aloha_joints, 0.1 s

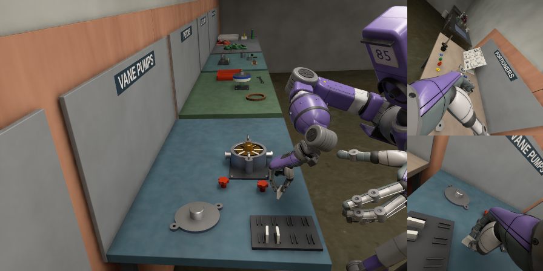R joints 142 14 -107 119 -109 93 -54, 459 5 103, 2 -1 -100, 93 -38 2, 4, tips 15 37 124, 24 56 125, 7 55 126, -10 42 58. L joints 115 109 -38 140 -111 80 -26, 400 406 397, 95 -20 -22, -14 -95 29, 96, tips 15 12 123, 21 -106 124, 4 -106 125, -13 -107 122. Torso joints 369. Base. Camera 572 873 698, 13 -90 -42, -99 -12 -6
[2.005, 1.906, -0.658, 2.449, -1.940, 1.401, -0.460, 1.00, 0.015, 0.012, 0.123, 0.021, -0.106, 0.124, 0.004, -0.106, 0.125, -0.013, -0.107, 0.122, 2.472, 0.251, -1.863, 2.074, -1.899, 1.618, -0.940, 0.04, 0.015, 0.037, 0.124, 0.024, 0.056, 0.125, 0.007, 0.055, 0.126, -0.010, 0.042, 0.058, 0.369, 0.000, 0.000, 0.000]

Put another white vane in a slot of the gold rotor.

[2.004, 1.908, -0.662, 2.451, -1.943, 1.399, -0.459, 1.00, 0.015, 0.012, 0.123, 0.021, -0.106, 0.124, 0.004, -0.106, 0.125, -0.013, -0.107, 0.122, 2.487, 0.304, -1.878, 2.055, -1.854, 1.680, -0.869, 0.00, 0.016, 0.043, 0.122, 0.023, 0.054, 0.124, 0.006, 0.052, 0.124, -0.010, 0.041, 0.058, 0.370, 0.000, 0.000, 0.000]
